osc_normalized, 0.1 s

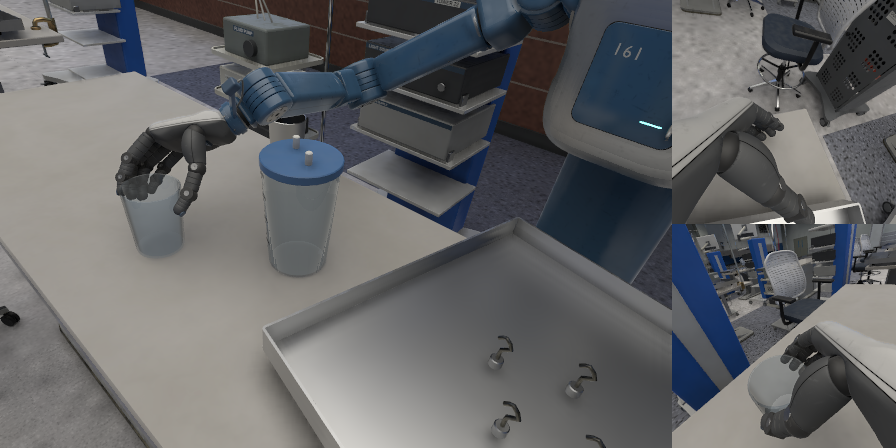R 860 -501 116, 63 31 -71, 48 -88 4, 92, tips 21 9 176, 30 123 178, 5 121 178, -17 117 173, -39 119 155. L 792 532 100, 69 -33 -65, -2 -90 43, 136, tips 21 15 175, 30 -148 177, 6 -149 178, -18 -150 173, -40 -147 146. Camera 1074 184 547, -58 -57 -58, -74 66 9

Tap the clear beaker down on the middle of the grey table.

[-0.055, 0.009, 0.083, 0.000, 0.000, 0.034, -0.13, 0.000, 0.000, 0.000, 0.000, 0.000, 0.000, 0.000, 0.000, 0.000, 0.000, 0.000, 0.000, 0.000, 0.000, 0.000, 0.002, -0.001, -0.001, 0.000, 0.000, 0.000, -1.00, 0.000, 0.000, 0.000, 0.000, 0.000, 0.000, 0.000, 0.000, 0.000, 0.000, 0.000, 0.000, 0.000, 0.000, 0.000]
